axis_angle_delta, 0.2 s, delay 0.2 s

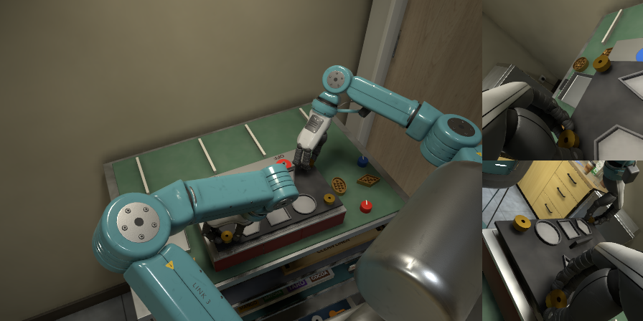R 592 -89 937, 1 -1 -100, -40 92 -1, 20, tips 15 29 124, 24 64 125, 7 64 125. L 467 189 936, 0 0 -100, -42 -91 0, 21, tips 15 -27 125, 24 -63 125, 7 -63 126. Base. Camera 14 309 1683, 64 -23 -73, -37 -93 -3

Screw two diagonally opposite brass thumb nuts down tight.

right position: 0.0 -0.1 0.0; rotation: 0.01 0.00 -1.00 46.4; gripper: 0.3; thumb: 0.3 2.1 -0.7; index: -0.2 -1.1 -0.3; middle: -0.1 -0.9 -0.4
left position: 0.0 -0.1 0.0; rotation: -0.01 -0.01 -1.00 46.0; gripper: 0.3; thumb: 0.2 -2.3 -0.7; index: -0.2 0.9 -0.3; middle: -0.1 1.0 -0.4
base: 0.0 0.0 0.0
